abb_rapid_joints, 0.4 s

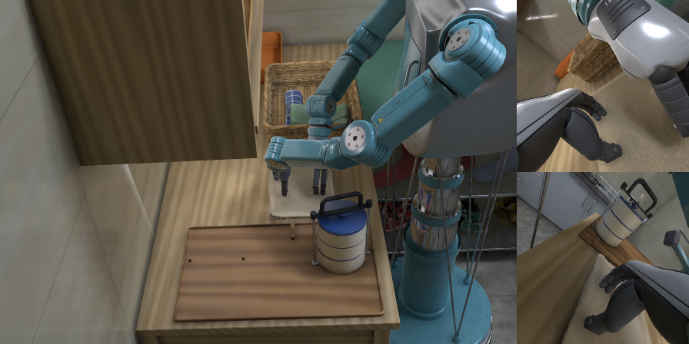R joints 31 21 -71 83 53 -43 -30, 339 3 23, 0 0 -100, 18 98 0, 58, tips 15 10 124, 21 84 126, 4 83 125. L joints 46 7 -70 47 81 -43 -60, 456 -1 23, 0 0 -100, -17 99 0, 59, tips 15 -10 124, 21 -84 126, 4 -84 125. Torso joints 455. Base. Camera 410 1417 1221, 6 -78 -63, -100 -2 -7
T_ROB_R: MoveAbsJ [31.2,20.8,-70.8,83.3,52.8,-43.0,-30.0], vmax, fine, tool0;
T_ROB_R: g_MoveTo 58.5;
T_ROB_R: Set_thumb [14.6,10.2,124.4];
T_ROB_R: Set_index [21.1,83.9,125.6];
T_ROB_R: Set_middle [3.7,83.5,125.2];
T_ROB_L: MoveAbsJ [45.5,6.9,-69.7,47.0,80.9,-43.0,-60.2], vmax, fine, tool0;
T_ROB_L: g_MoveTo 59.0;
T_ROB_L: Set_thumb [15.3,-9.8,124.4];
T_ROB_L: Set_index [21.2,-83.9,125.5];
T_ROB_L: Set_middle [3.9,-83.7,125.3];
Set_torso [454.7];
Set_base [0.0,0.0,0.0];

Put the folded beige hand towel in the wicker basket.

T_ROB_R: MoveAbsJ [31.0,20.5,-71.0,82.3,53.1,-42.3,-30.7], vmax, fine, tool0;
T_ROB_R: g_MoveTo 51.1;
T_ROB_R: Set_thumb [15.5,16.9,124.3];
T_ROB_R: Set_index [21.1,79.8,125.6];
T_ROB_R: Set_middle [3.8,81.2,125.1];
T_ROB_L: MoveAbsJ [45.3,6.0,-69.3,45.0,81.6,-42.8,-62.0], vmax, fine, tool0;
T_ROB_L: g_MoveTo 49.9;
T_ROB_L: Set_thumb [15.3,-18.5,124.4];
T_ROB_L: Set_index [21.3,-78.7,125.5];
T_ROB_L: Set_middle [3.9,-81.2,125.1];
